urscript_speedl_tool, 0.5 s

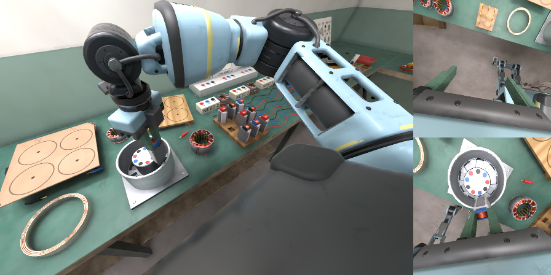R -143 280 237, -1 100 1, 28 0 96, 24. L -437 27 -212, 0 100 0, 81 0 59, 110. Base. Head -36 48. Camera 460, 0 74 67, 100 0 0

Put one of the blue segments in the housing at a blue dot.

speedl(in_tool([-0.001, 0.000, 0.057, 0.00, 0.00, 0.00]), a=5) # right
rq_move(255) # right
speedl(in_tool([0.000, 0.000, 0.000, 0.00, 0.00, 0.00]), a=5) # left
rq_move(0) # left
set_base([0.000, 0.000, 0.000])
set_head([0.00, 0.00])
